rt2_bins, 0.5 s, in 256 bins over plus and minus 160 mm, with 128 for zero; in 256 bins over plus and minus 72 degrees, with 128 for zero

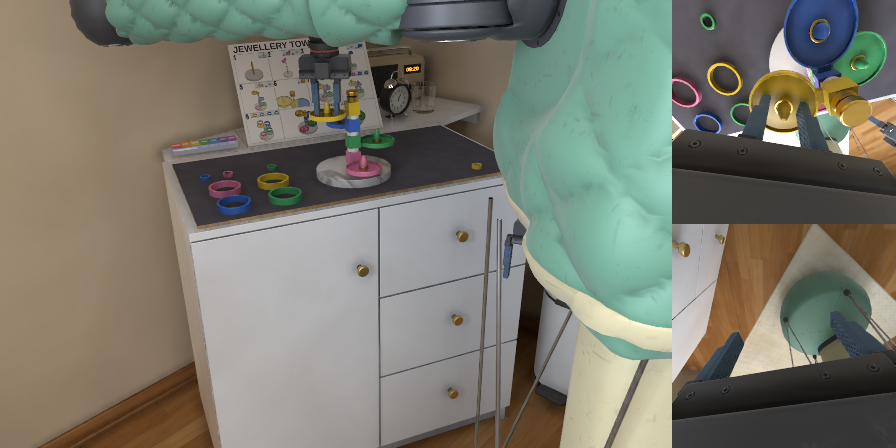R 441 -82 656, -14 10 -98, -56 -83 0, 110. L 731 321 978, 0 0 -100, -29 -96 0, 34. Camera -634 472 1329, 90 -11 -42, -13 -99 -3

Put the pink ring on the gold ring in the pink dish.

0 128 128 128 128 128 128 0 116 145 144 126 122 124 155
